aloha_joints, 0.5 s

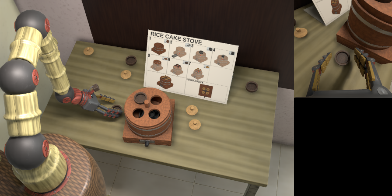R joints -32 46 38 102 -111 44 -2, 497 83 834, 49 -46 -74, -57 -81 13, 78. Torso joints 389. Base. Camera -135 -641 2368, 41 34 -85, 53 -84 -8
[-0.565, 0.805, 0.664, 1.778, -1.940, 0.773, -0.035, 0.59, 0.389, 0.000, 0.000, 0.000]

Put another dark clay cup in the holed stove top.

[-0.561, 0.839, 0.670, 1.745, -1.949, 0.776, -0.028, 0.39, 0.389, 0.000, 0.000, 0.000]
